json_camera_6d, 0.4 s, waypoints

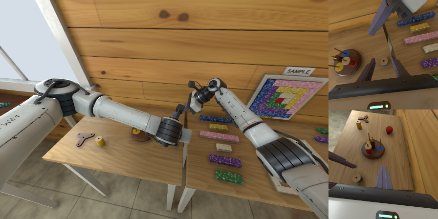R 60 28 630, -62 47 62, 26 -62 74, 0. L 55 123 548, 16 26 95, 96 18 -21, 60. Base. Camera 544, 0 -77 -64
{"right": {"position": [0.060, 0.028, 0.630], "rotation": [-0.737, -0.624, -0.260, 0.265, -0.621, 0.738], "gripper": 0.000}, "left": {"position": [0.055, 0.123, 0.548], "rotation": [0.223, -0.950, 0.217, 0.961, 0.178, -0.210], "gripper": 0.060}, "base": [0.000, 0.000, 0.000]}

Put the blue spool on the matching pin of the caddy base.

{"right": {"position": [0.060, 0.027, 0.630], "rotation": [-0.737, -0.624, -0.260, 0.265, -0.621, 0.738], "gripper": 0.000}, "left": {"position": [0.059, 0.163, 0.595], "rotation": [0.223, -0.948, 0.226, 0.961, 0.176, -0.212], "gripper": 0.050}, "base": [0.000, 0.000, 0.000]}
